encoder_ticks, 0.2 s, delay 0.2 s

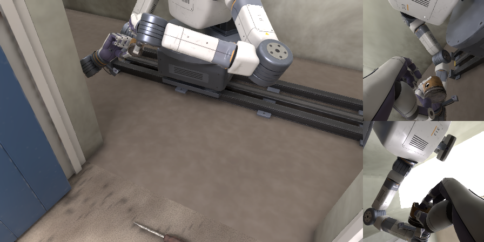R joints 32 0 -36 66 145 -102 -136, 401 100 334, -30 93 20, -64 -35 68, 0, tips 19 35 122, 17 52 122, 6 45 63, -10 43 56, -22 41 51. L joints 45 62 -41 115 137 -71 -98, 403 138 371, 18 -63 -75, 62 67 -41, 28, tips 16 -16 108, 16 -75 107, 7 -43 74, -10 -40 65, -22 -39 59. Torso joints 14. Base. Camera 744 891 746, -42 -61 -67, -82 57 1
2416,2046,1636,2803,3696,890,498,0,19,35,122,17,52,122,6,45,63,-10,43,56,-22,41,51,2565,2754,1582,3355,3603,1244,936,28,16,-16,108,16,-75,107,7,-43,74,-10,-40,65,-22,-39,59,14,0,0,2048

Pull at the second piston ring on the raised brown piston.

2416,2046,1636,2804,3696,889,497,0,20,67,105,23,26,106,6,44,63,-10,44,55,-21,41,51,2567,2768,1596,3351,3620,1230,934,26,16,-18,106,16,-75,107,7,-44,74,-10,-40,65,-22,-39,60,14,0,0,2048
